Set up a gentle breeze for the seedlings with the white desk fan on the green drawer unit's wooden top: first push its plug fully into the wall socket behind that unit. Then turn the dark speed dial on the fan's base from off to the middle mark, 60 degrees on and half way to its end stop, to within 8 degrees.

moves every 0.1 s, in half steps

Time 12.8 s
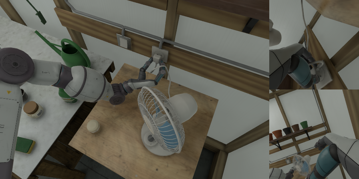C560 R523598194464549580577467555119t521486652i530630654m506630655e475557038 L517673386542459581412503548029t521468653i530420655m506418655e395610332

L506498515
hold
hold
hold
L506498515
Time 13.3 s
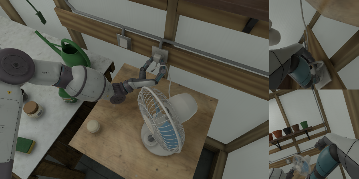C560 R522598194464549580577467555119t521486652i530630654m506630655e475556038 L517673386543459580412503548029t521468653i530420655m506418655e395611333

L509498520
L509498520
L509498520
L512498525
L514498529
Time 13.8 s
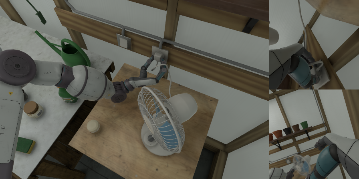C560 R522598193464549580576466555119t521486652i530630654m506630655e475556038 L518673389542458580412503548029t521468653i530420655m506418655e396612333

L516498532
L515498531
L516498532
L515498531
L512498525
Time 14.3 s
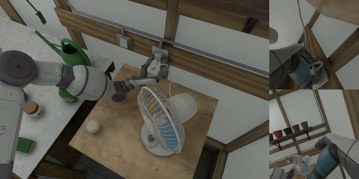C560 R522597193464549580576466555119t521486652i530630654m506630655e475556038 L519673389542458580412504548029t520468653i529420655m505418655e397613333

L508498518e506492499
L504498511e503490498
L501498506e499492498
L501498506e502496499
L501498506
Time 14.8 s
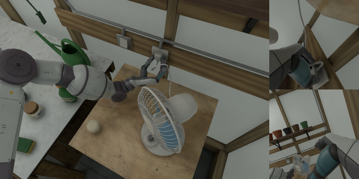C560 R522598194464549580577467555119t521486652i530630654m506630655e475556038 L518673389543459581412503548029t521468653i530420655m506418655e396612333

hold
hold
L501498502
L499498498
hold
hold
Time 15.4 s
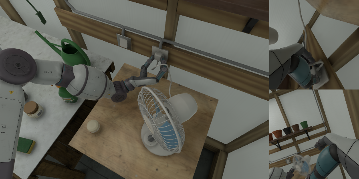C560 R523598194464549580577467555119t521486652i530630654m506630655e475556038 L518673389543459581412503548029t521468653i530420655m506418655e396611333

Lt507448477i499538484
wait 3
Lt505453482i499532487m501515494
L499500503t502482496i500507497m500496499
Lt500517501i500477500m500475500
L500498500t501530500i501469499m500469499
Lt501535499i500466498m500470499
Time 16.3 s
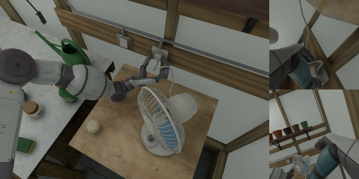C560 R522598194464549580577467555119t521486652i530630654m506630655e475556038 L518673389542459581412503548074t521488654i530395656m506392655e396612333

L500502496t500520499i500483499m500481498
L494508490495502503500t500505499i500495499m500488498
L487514482488504507500i500501500m500494499
L482520471484506512500m499499500
L478528464481508515500m499502500
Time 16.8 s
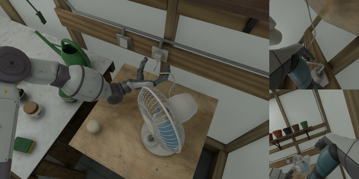C560 R522598194464549580576467555119t521486652i530630654m506630655e475556038 L515677384548469582414502551097t522499653i530385654m506377653e394608332

L475532459476508518500m499504501e502440483
L468534456472510520500m500504501e506432478
L461532455472510520500m500504501e509428475
L453532458472510520500m500504500
L449526462472510520500m500503500
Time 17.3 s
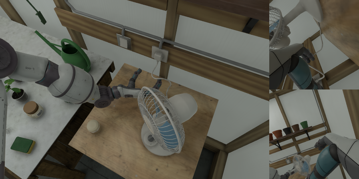C560 R523598194464549580576467555119t521486652i530630654m506630655e475556038 L506687373559499581419500559094t522499653i530385654m506384654e394591326

L445522464472510520500e505432468
L446518469474510519500e509436467
L450516473478508517500e507446471
L457514476481508515500e505458476
L464510481485506513500e504466479
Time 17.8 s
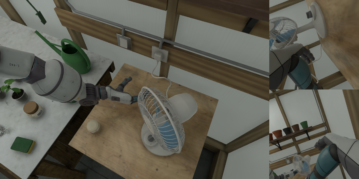C560 R523598194464549580577467555119t521486652i530630654m506630655e475556038 L492693364563524574424500565093t522499653i530385654m506385654e395576318

L479506491491504508500e505480488
L492504498
hold
hold
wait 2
Lm500502500
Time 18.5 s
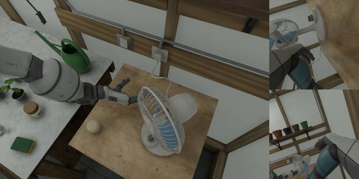C560 R522598194464549580577467555119t521486652i530630654m506630655e475556038 L491694364564527572425500566093t522499653i530385654m506385654e396573317

Lt500504501i498496501m500515498
Lt500509500i495490500m501546478
Lt500512499i493488498m502554455
Lt500510499i494491498m502539450
Lt500506499
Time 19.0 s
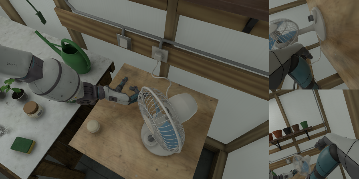C560 R522598194464549580577467555119t521486652i530630654m506630655e475556038 L491694364564527572425500566085t521513652i522371653m508444605e396573317

Lm501504487
Lm501502492
Lm501500494
L494502494499500503500t500497501i500503501
L479504482497502506500t500493501i500506502
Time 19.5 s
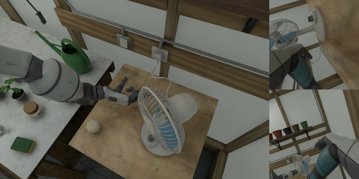C560 R522598194464549580577467555119t521486652i530630654m506630655e475556038 L490694363563529572425499566083t521512652i522372653m509445593e396573316

L465504467497506511500t500490501i500509502
L456504454495506516500t500489500i500510501e516458471
L453504437494508517500t500490500i500510500e522452465
L457502423494508517500t500490500i500510499e492458465
L467502413493508516500t500490500i500510500e461468471
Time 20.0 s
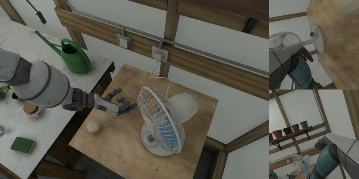C560 R523598194464549580577467555119t521486652i530630654m506630655e475556038 L478696347563541566430492571057t522495653i522389655m509445593e397563309

L478502404491508512500t500489500i500510500e440482479
L491506402490508510500t500490500i500506500e457488485
L502512402491506508500t500497500i500504500e479496491
L518514405491506505500t500497500i500504500e468512504
R504502500 L529516405490504503500t500497500i500505500m500500499e472524516
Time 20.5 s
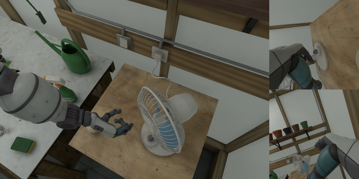C560 R523598194464549580577467555119t521486652i530630654m506630655e475556038 L478698320563550559435493575043t522485653i522399655m509445593e386561306

L536514409490504503500t500483498i501518498m500501496e501520518
L542514412490502503500t500499500i500501500m500501500e527518519
L552510420490500503500i499496500e539518520
L557506434492496502500e548518519
L558506451492494502500e554516515
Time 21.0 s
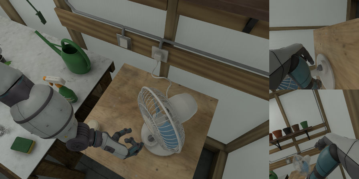C560 R522598194464549580577467555119t521486652i530630654m506630655e475556038 L489701301561555556434496575038t522482653i521401654m509446593e393566311

L558508468491490500500e559516515
L550510483491488500500e555516512
L540512498494488501500
L527508503496492500500
L513504502
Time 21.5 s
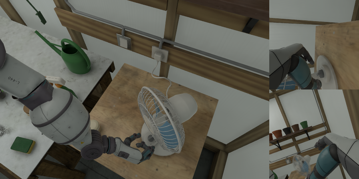C560 R523598194464549580577467555119t521486652i530630654m506630655e475556038 L501704297554560558427500568039t522483653i521401654m509446593e406569314

hold
L498500501500500500500
hold
L500500500
L504508503t500496500i500503500
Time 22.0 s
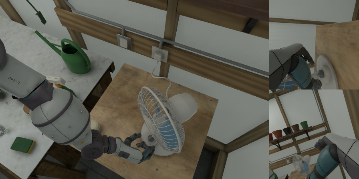C560 R523598194464549580577467555119t521486652i530630654m506630655e475556038 L501704297554560558427500568039t522483653i521401654m509446593e406569314

L510520510500498500500t500494500i500505500
L514528517i500505500e522526515
L519526521t500496500i501505500
L518520520t500496500i501505500
L513516515
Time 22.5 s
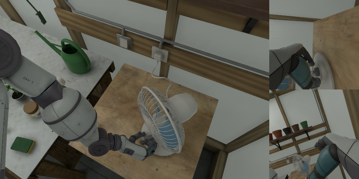C560 R523598194464549580577467555119t521486652i530630654m506630655e475557038 L505710301554560559426500567028t522476653i522409654m509446593e410575318

L508510509t500496500i500504500
Lt500496500i500504500
Lt500496500i500504500
Lt500496500i501504500
Lt500496500i501504500
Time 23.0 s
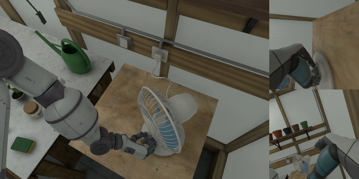C560 R523598194464549580577467555119t521486652i530630654m506630655e475556038 L506711302554560559426500567019t522470653i523414654m509446593e410577319

L500500500t499496500i500504500
Lt500495500i500504500
Lt500495500i500504500
Lt500495500i500499500
Lt500495500
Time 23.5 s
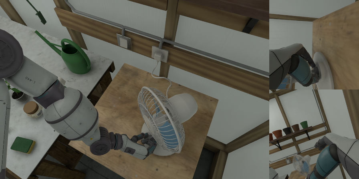C560 R523598194464549580577467555119t521486652i530630654m506630655e475556038 L506711302554560559426500567012t521463654i523416655m509446593e410577319

Lt500499500i500502500
Lt500492497i501511498m500500498
Lt502483494i503519495m500501496
Lt502477493i504523493
Lt502478493m500500496
L500500500500506500500m500500496
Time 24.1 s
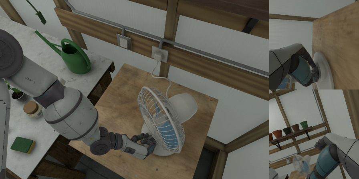C560 R523598194464549580577467555119t521486652i530630654m506630655e475556038 L506711302554560559426500567008t522462653i523419655m509447589e410577319

L498500501500516500500i503522493m500500496e471508505
L497500504500524500500m500500496
L496500505500528500500
L496500505500530500500m500500496e421538519
L497500504500532500500
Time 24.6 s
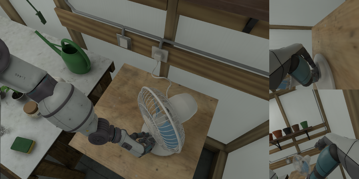C560 R522598194464549580577467555119t521486652i530630654m506630655e475557038 L506711303565560546442501581008t522462653i523420654m509446583e395583322

L497500504501530502500e433544515
L497500504501528502500m500499498e471516505
L498500505500528500500
L498500505500530500500
L498500505501534502500m500498499
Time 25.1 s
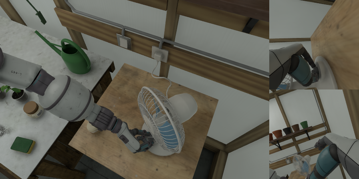C560 R522598194464549580577467555119t521486652i530630654m506630655e475557038 L506711303575560527466500594009t522462653i523420654m509446580e392584323

L498500505501536502500
L497502504500536500500
L497502504500534500500
L499500503500534500500
L499500503500534500500e555496492
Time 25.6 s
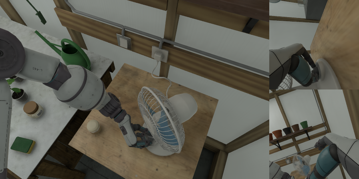C560 R522598194464549580577467555119t521486652i530630654m506630655e475557038 L505711304580560502497500600010t521463653i523420654m509444579e413576318

L499500503500532500500
L498500501501530502500
L500502500500528500500
L499502498500518500500
hold
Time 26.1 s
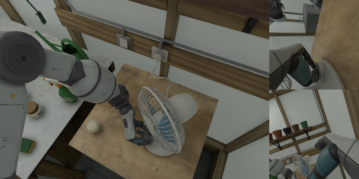C560 R523598194464549580577467555119t521486652i530630654m506630655e475557038 L505711304578560482522500597011t521464653i523421654m509444579e424577316

hold
Lt504477493i503518494
L498500497t501489498i501508498
L497498495t500501500i500500501
L495498496i500499500
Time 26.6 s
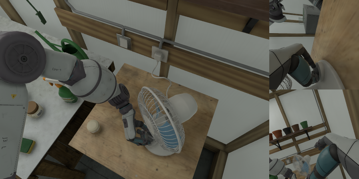C560 R523598194464549580577467555119t521486652i530630654m506630655e475557038 L505711304577561482523500597013t521466654i523421654m509444579e424576316

L495496498
L491492500t501499499i500498499
L488488502t500500499
L481482504500502500500t500505500i499494500m500500501
L474478508500504500500t500509500i498491500m500501506
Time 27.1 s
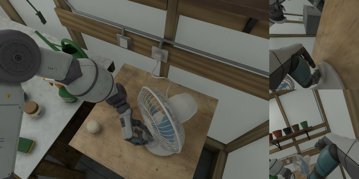C560 R523598194464549580577467555119t521486652i530630654m506630655e475556038 L502709305578560482523500597016t521468653i523418654m509444579e423574315

L467474511500506500500t500511501i498488501m500502509
L463472512500508500500t501511500i499487500m500502509e478480489
L460468515500508500500t500511500i499488500m499500507
L460468518500508500500i500493500m499500505
L461468517500510500500t500504500
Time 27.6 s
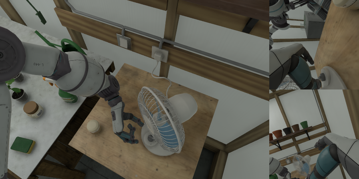C560 R522598194464549580576467555119t521486652i530630654m506630655e474556038 L492701308576560477529500596040t521484653i521400654m508446591e417568312

L468472516500508500500
L476480514500506500500
L483486510500504500500
L490492506m500500501
hold
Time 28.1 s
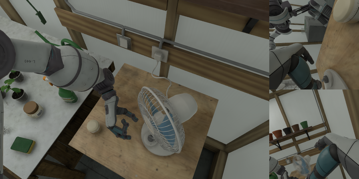C560 R522598194464549580577467555119t521486652i530630654m506630655e475557038 L486695311575560473534499594042t521485653i521399654m508446593e415564309

hold
hold
hold
hold
hold
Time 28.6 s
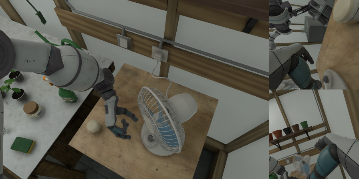C560 R522598194464549580577467555119t521486652i530630654m506630655e474556038 L486695311575560473534499594042t521485653i521399654m508446593e415564309

hold
hold
hold
hold
hold
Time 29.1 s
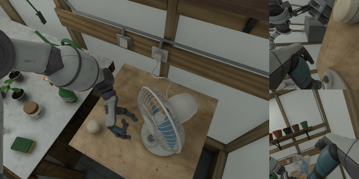C560 R522598194464549580577467555119t521486652i530630654m506630655e474556038 L486695311575560473534499594042t521485653i521399654m508446593e415564309

hold
hold
hold
hold
hold
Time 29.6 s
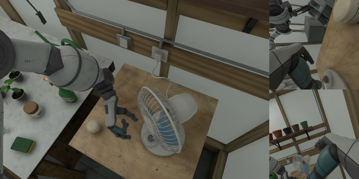C560 R522598194464549580577467555119t521486652i530630654m506630655e474556038 L486695311575560473534499594042t521485653i521399654m508446593e415564309

hold
hold
hold
hold
hold
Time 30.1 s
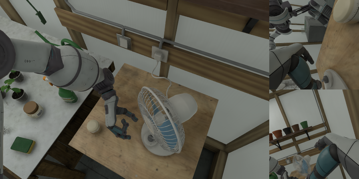C560 R522598194464549580577467555119t521486652i530630654m506630655e474556038 L486695311575560473534499594042t521485653i521399654m508446593e415564309

hold
hold
hold
hold
hold
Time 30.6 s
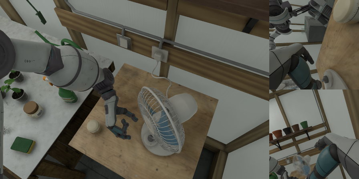C560 R522598194464549580577467555119t521486652i530630654m506630655e474556038 L486695311575560473534499594042t521485653i521399654m508446593e415564309

hold
